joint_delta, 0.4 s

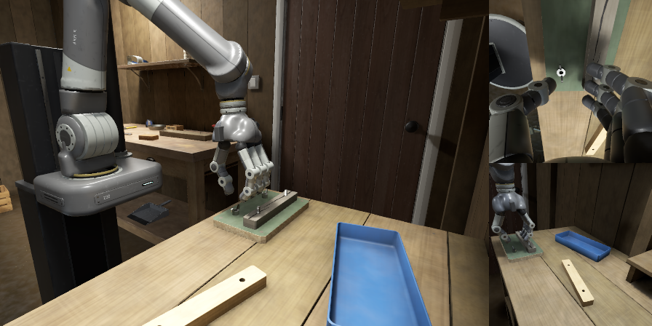R joints -8 4 11 125 -18 53 11, 464 124 92, 10 -1 -99, 99 -6 10, 44, tips 0 -35 176, 30 32 178, 0 33 178, -30 32 178. Torso joints 675. Camera 796 -390 310, -51 82 -25, 85 53 1

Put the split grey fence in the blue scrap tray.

R466604516370469562532499t500500499i500500500m500499500r500499500
